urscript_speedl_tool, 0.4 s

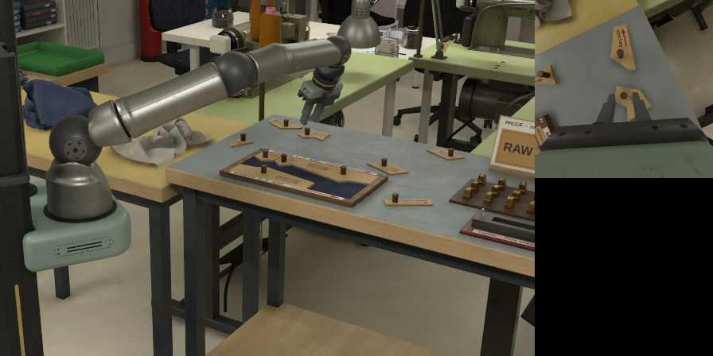R 129 715 2236, -25 91 32, 78 0 62, 30. Base. Camera 768, 1 37 93, 100 -2 0

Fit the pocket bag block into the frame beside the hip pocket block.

speedl(in_tool([-0.015, 0.002, 0.063, 0.02, 0.01, 0.00]), a=5)
rq_move(199)
set_base([0.000, 0.000, 0.000])
